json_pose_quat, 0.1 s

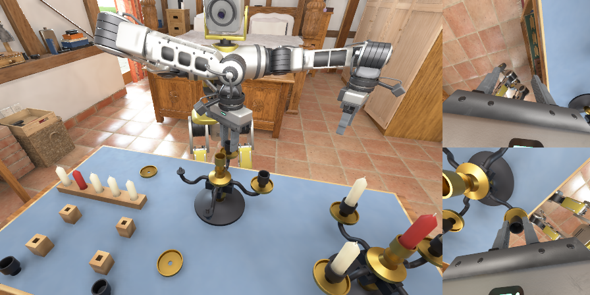R 408 -35 146, 0 0 -100, -81 -58 0, 27. L 371 340 165, 0 0 -100, 66 -75 0, 67. Base. Camera 889 -120 488, -80 10 -59, 12 99 1
{"right": {"position": [0.408, -0.035, 0.146], "rotation": [0.000, -0.889, 0.458, 0.000], "gripper": 0.027}, "left": {"position": [0.371, 0.340, 0.165], "rotation": [0.001, -0.937, -0.350, 0.001], "gripper": 0.067}, "base": [0.000, 0.000, 0.000]}

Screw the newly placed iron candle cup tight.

{"right": {"position": [0.408, -0.036, 0.146], "rotation": [-0.004, -0.812, 0.584, 0.002], "gripper": 0.000}, "left": {"position": [0.370, 0.340, 0.166]}}
